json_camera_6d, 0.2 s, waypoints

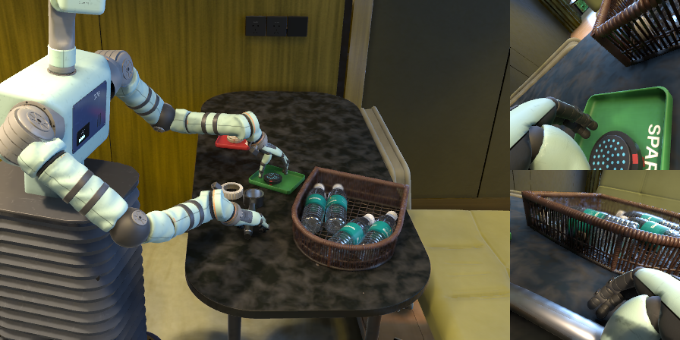R -11 162 1849, 1 45 89, 100 4 -3, 43, tips 13 11 104, 18 67 105, 3 67 105. L 58 10 2095, -3 88 47, -93 15 -35, 73, tips 13 4 105, 18 -82 105, 4 -82 106. Base. Camera 1041, 3 -88 -48
{"right": {"position": [-0.011, 0.162, 1.849], "rotation": [0.046, -0.892, 0.449, 0.999, 0.039, -0.026], "gripper": 0.043, "thumb": [0.013, 0.011, 0.104], "index": [0.018, 0.067, 0.105], "middle": [0.003, 0.067, 0.105]}, "left": {"position": [0.058, 0.010, 2.095], "rotation": [0.374, 0.448, -0.812, -0.927, 0.148, -0.345], "gripper": 0.073, "thumb": [0.013, 0.004, 0.105], "index": [0.018, -0.082, 0.105], "middle": [0.004, -0.082, 0.106]}, "base": [0.000, 0.000, 0.000]}

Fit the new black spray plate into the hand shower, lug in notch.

{"right": {"position": [-0.011, 0.163, 1.850], "rotation": [0.049, -0.893, 0.448, 0.999, 0.043, -0.024], "gripper": 0.044, "thumb": [0.013, 0.011, 0.104], "index": [0.018, 0.067, 0.105], "middle": [0.003, 0.070, 0.106]}, "left": {"position": [0.058, 0.022, 2.101], "rotation": [0.374, 0.447, -0.813, -0.927, 0.148, -0.345], "gripper": 0.065, "thumb": [0.013, -0.001, 0.105], "index": [0.018, -0.078, 0.105], "middle": [0.004, -0.078, 0.106]}, "base": [0.000, 0.000, 0.000]}
